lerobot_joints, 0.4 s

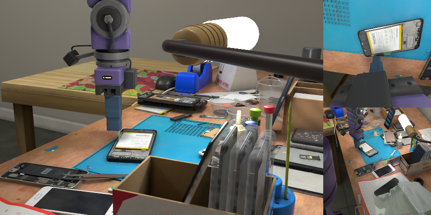R joints -22 22 -1 27 14 2 7, 442 177 32, 0 1 -100, 4 -100 -1, 0. Torso joints 181. Camera 637 -570 294, -12 95 -28, 99 13 1
{"j1.pos": -22.1, "j2.pos": 22.4, "j3.pos": -0.9, "j4.pos": 26.8, "j5.pos": 14.4, "j6.pos": 1.7, "j7.pos": 7.1, "grip.pos": 0, "t1.pos": 181.1}

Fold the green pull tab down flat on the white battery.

{"j1.pos": -19.1, "j2.pos": 22.4, "j3.pos": -0.4, "j4.pos": 27.3, "j5.pos": 12.5, "j6.pos": 1.2, "j7.pos": 5.2, "grip.pos": 0, "t1.pos": 181.2}
